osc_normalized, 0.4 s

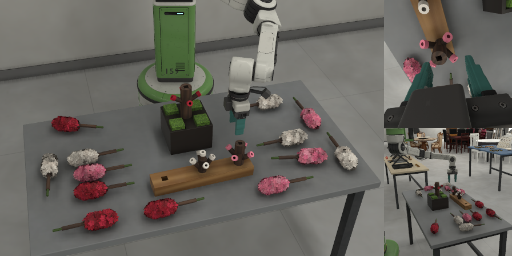R 817 220 898, -2 0 -100, -98 -20 2, 56. Base. Camera 2179 43 2005, -77 2 -63, 1 100 1

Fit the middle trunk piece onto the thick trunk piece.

[0.084, 0.079, -0.173, -0.007, -0.027, 0.118, -0.19, 0.000, 0.000, 0.000]
